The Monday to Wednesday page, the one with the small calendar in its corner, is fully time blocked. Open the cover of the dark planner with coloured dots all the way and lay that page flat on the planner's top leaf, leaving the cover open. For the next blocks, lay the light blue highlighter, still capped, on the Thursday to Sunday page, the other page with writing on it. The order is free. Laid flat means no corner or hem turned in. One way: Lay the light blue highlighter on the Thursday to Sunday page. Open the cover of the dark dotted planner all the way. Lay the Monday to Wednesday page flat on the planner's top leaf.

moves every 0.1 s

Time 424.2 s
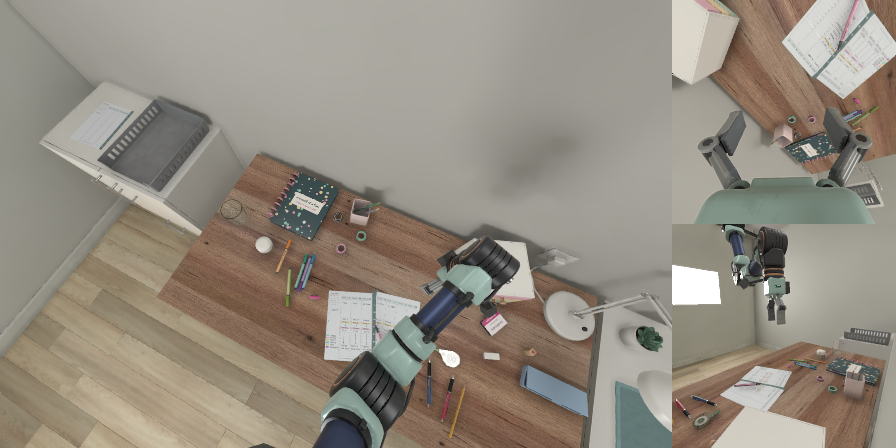C569 R569674279501600505417504444096e514628223

R500500500500500500497
R496499502500497499500
R489498504500492498492
R481498506500488496500
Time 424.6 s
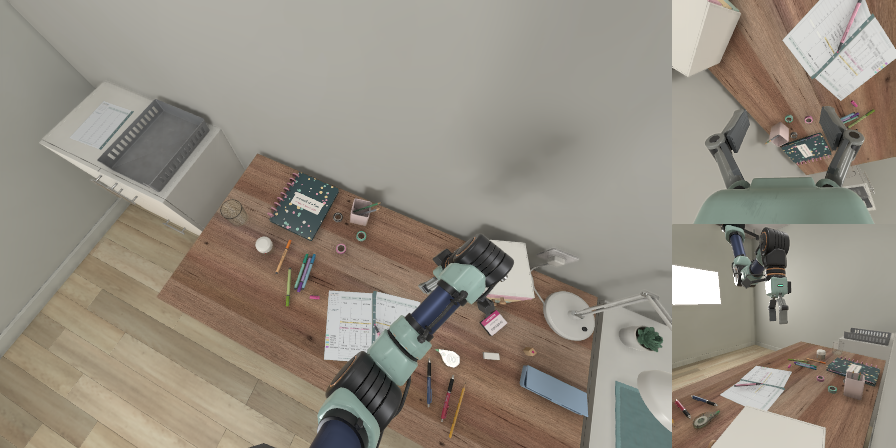C569 R566674280503600506422505438088e513629223

R477497508500484495495
R475496510500482495500
R474496510501482495495
R474496509501482495500
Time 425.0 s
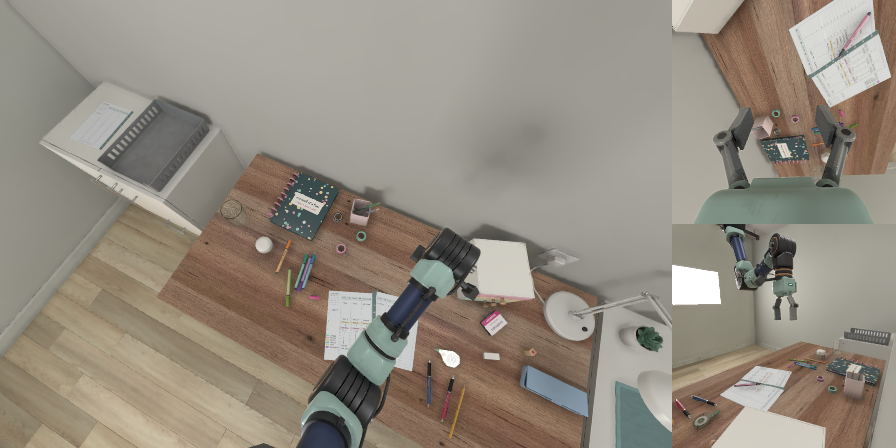C569 R557672284508599507438511422079e505633221

R475496509500482495495
R475496510500482495500
R474497510500482495495
R475496510501482495500
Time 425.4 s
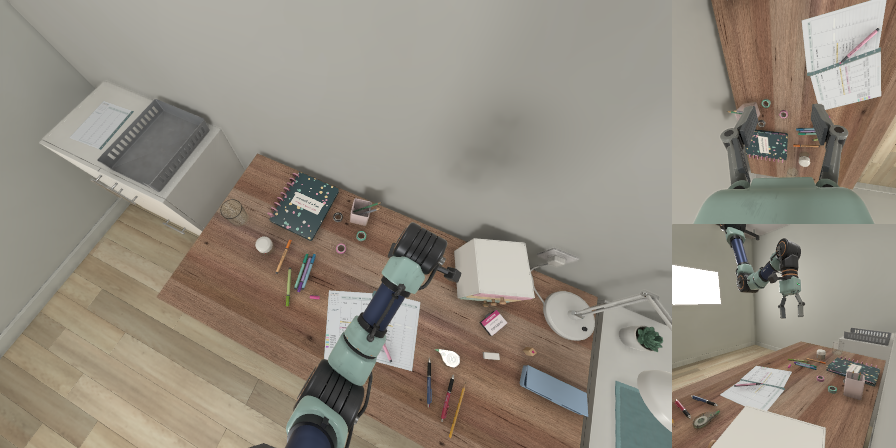C569 R544670288514598511465516408069e499635220

R474496510501482495496
R474496510500482495500
R474496510500482495495
R475496510501482495500
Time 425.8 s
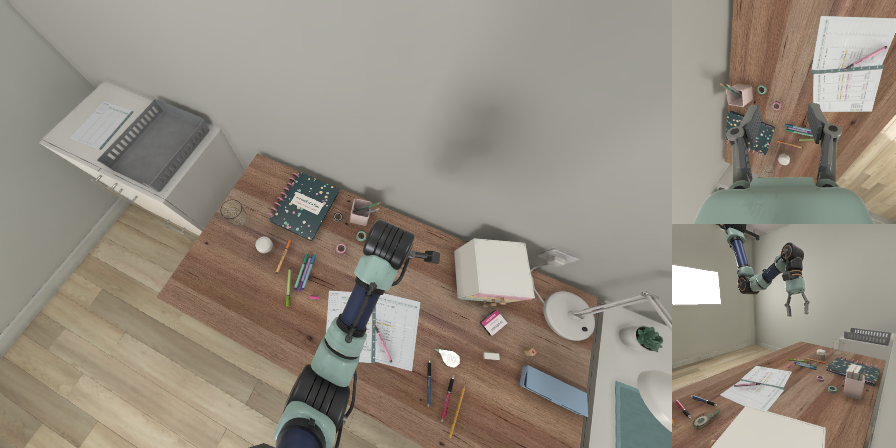C569 R533668292518597516492518402060e493637218

R474496509501482495495
R475496509500483495500
R474496510500482495495
R474496510500482495500
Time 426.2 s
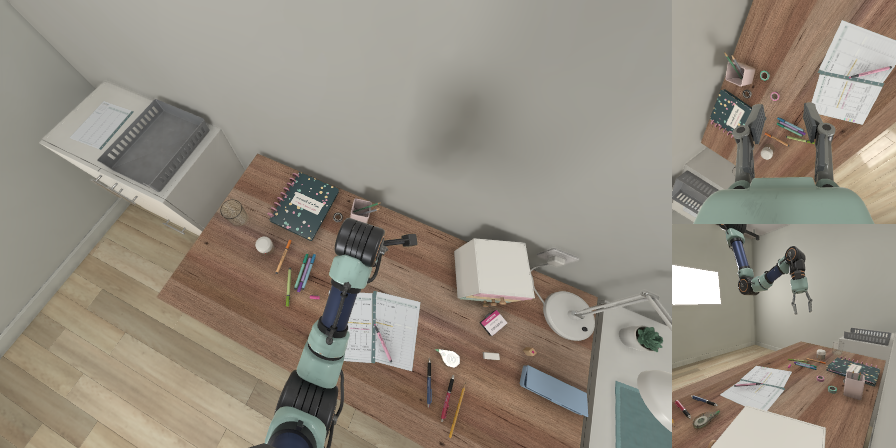C569 R522667296521595522520518404051e488638216

R474496510501482495496
R475496510501482495500
R475496509500482495495
R474496510500482495500
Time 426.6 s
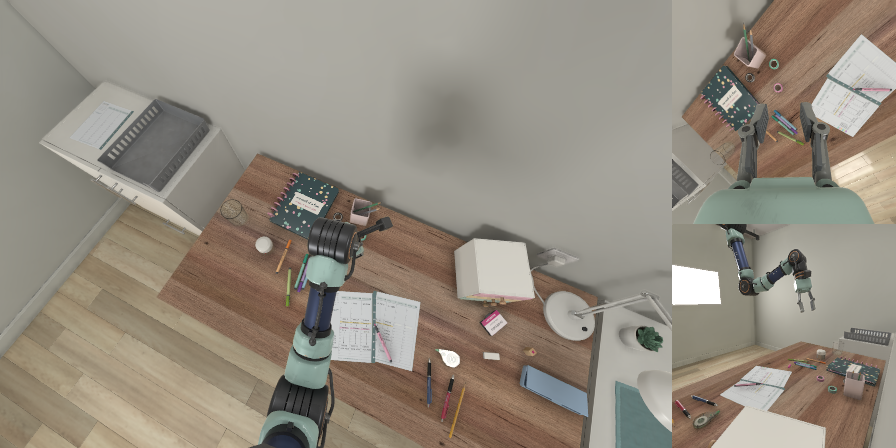C569 R513665300522594527543516411042e485639214

R474496510501482495495
R474496510501482495500
R474496510500482495495
R474496510500482495500
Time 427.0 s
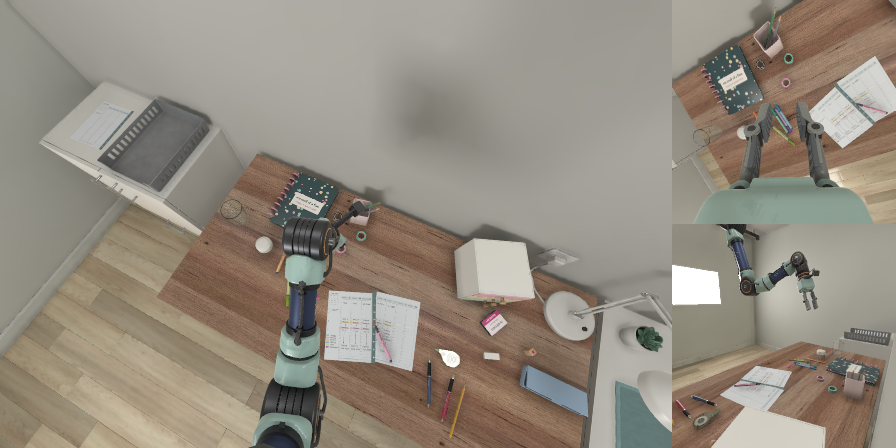C569 R500663305521592534568511428032e482639214

R474496510501482495496
R473496510501482495500
R474496509500482496495
R474496510500482495500
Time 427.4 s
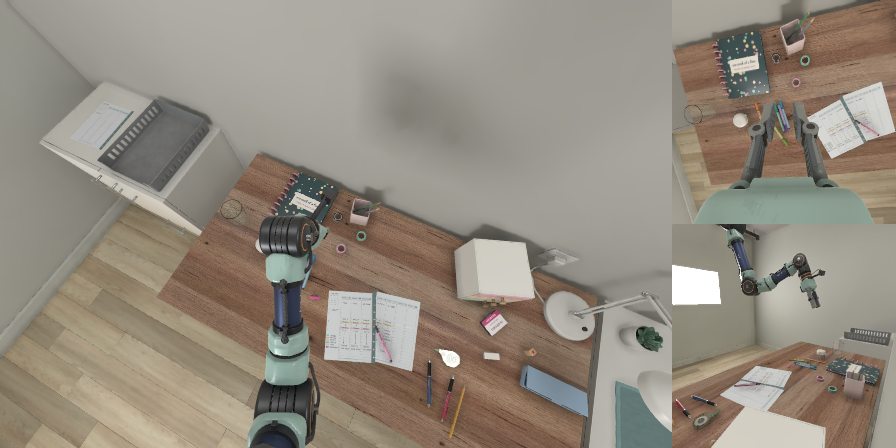C569 R489661309518590540586506449023e480639215

R474496510501482495497
R477496508501484496500
R480497507500486497500
R487498505500491498500
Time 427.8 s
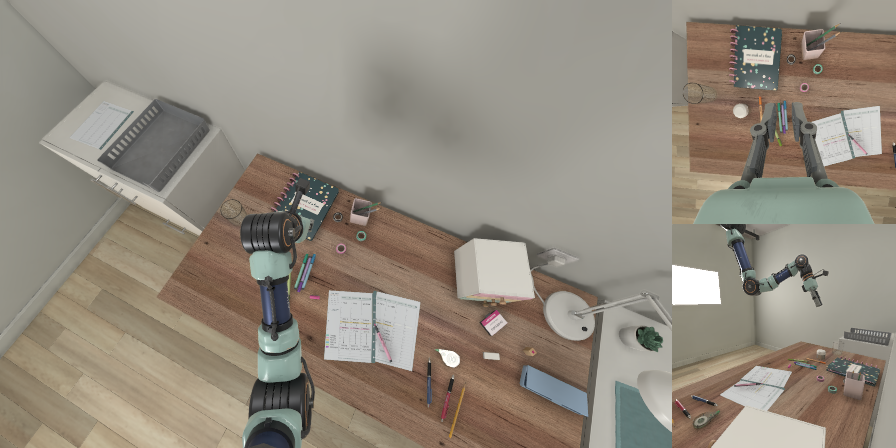C569 R479660312514589544595500469020e478639216

R494499502500496499500
hold
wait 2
R500502501
R500506501e500506500
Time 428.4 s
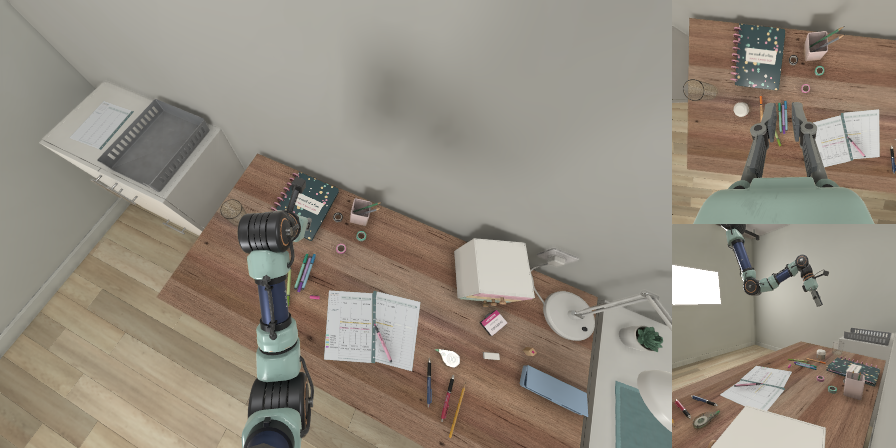C569 R479660312514589544596500471020e477639216

R500510500e500512500
R500513499e500516500
R500517500e500518500
R500521500e500520499
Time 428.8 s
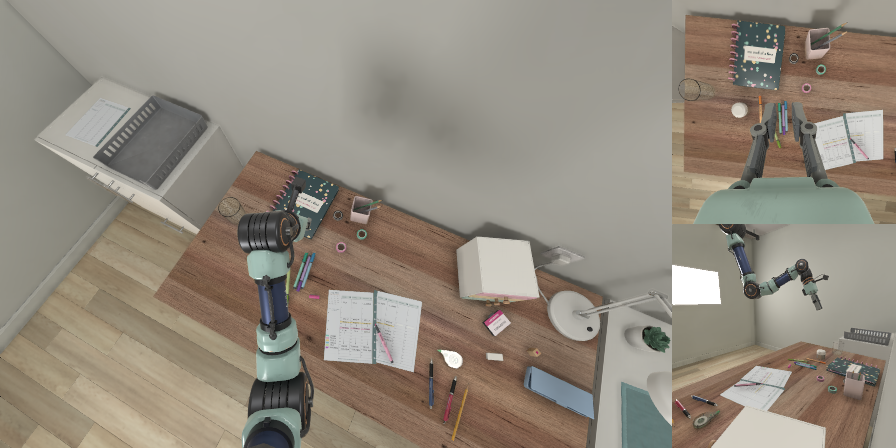C569 R479660312514589544596500471020e477639216

R500524500e500521498
R500526500e500522498
R500525500e500522498
R500522500e500521499
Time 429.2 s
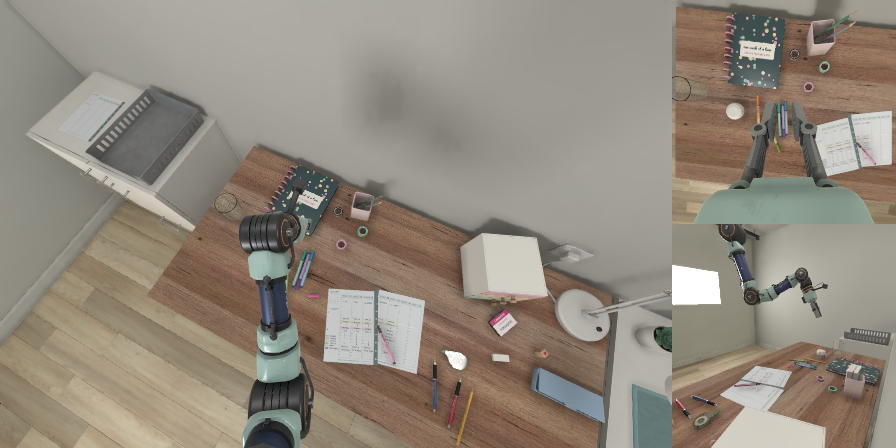C569 R479662312514589544596500471020e477639216

R500520500e500520499
R500519500e500520500
R500520500e500521500
R500519500e500521500
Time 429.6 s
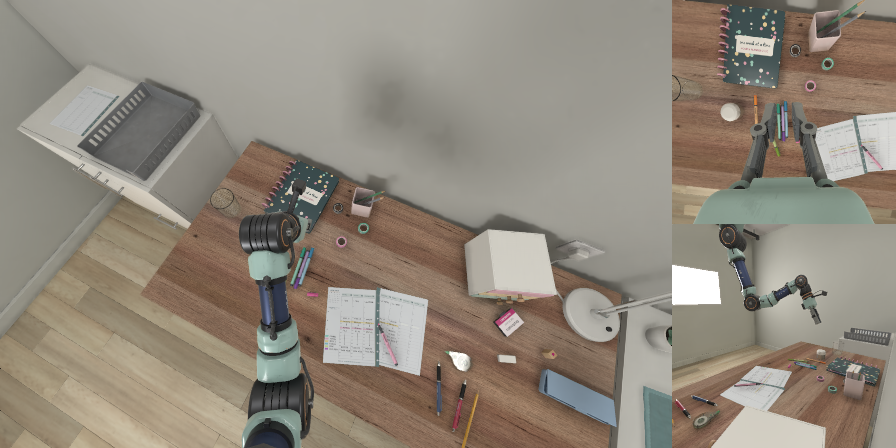C569 R479662312514589544596500471020e477640216

R500521500e500521499
R500520500e500521499
R500520500e500521500
R500521500e500521500
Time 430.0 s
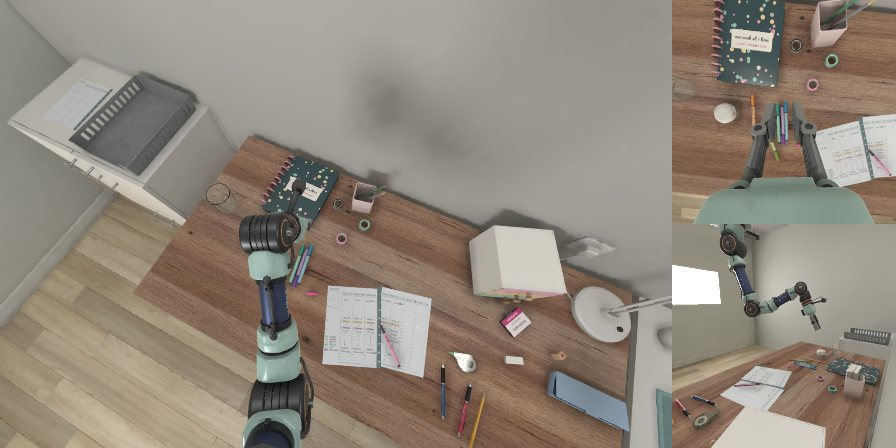C569 R479661312514589544596500471020e477640216

R500521500e500521499
R500520500e500520499
R500520500e500521500
R500521500e500521500
